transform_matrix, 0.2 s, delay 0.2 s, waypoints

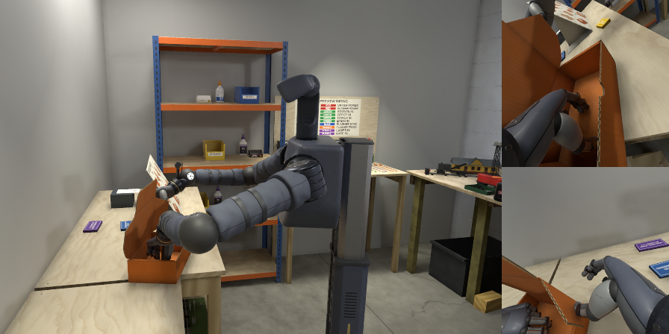R 619 -115 151, -1 82 -57, 100 2 0, 53, tips 13 14 124, 23 82 126, 6 82 125, -10 40 66, -21 39 60. L 522 64 19, 9 2 -100, -52 86 -3, 56, tips 15 -11 125, 24 -82 126, 6 -82 126, -10 -40 67, -21 -39 60. Base. Camera 145 1227 607, 7 -98 -20, -100 -7 1
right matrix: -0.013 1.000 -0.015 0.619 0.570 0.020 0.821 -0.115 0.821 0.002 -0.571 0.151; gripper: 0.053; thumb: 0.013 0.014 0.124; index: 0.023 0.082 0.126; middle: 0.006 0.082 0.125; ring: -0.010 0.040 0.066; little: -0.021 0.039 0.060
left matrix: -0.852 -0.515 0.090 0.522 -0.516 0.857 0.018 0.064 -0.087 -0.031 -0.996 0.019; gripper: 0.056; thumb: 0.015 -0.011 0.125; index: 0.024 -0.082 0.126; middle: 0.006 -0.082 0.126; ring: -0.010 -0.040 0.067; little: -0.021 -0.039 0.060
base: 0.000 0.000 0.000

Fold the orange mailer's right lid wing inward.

right matrix: -0.011 1.000 -0.020 0.611 0.569 0.022 0.822 -0.094 0.822 -0.002 -0.569 0.154; gripper: 0.054; thumb: 0.016 0.013 0.125; index: 0.023 0.082 0.125; middle: 0.006 0.081 0.125; little: -0.022 0.039 0.060
left matrix: -0.853 -0.513 0.096 0.522 -0.517 0.856 -0.011 0.065 -0.077 -0.059 -0.995 0.002; gripper: 0.041; thumb: 0.023 -0.020 0.124
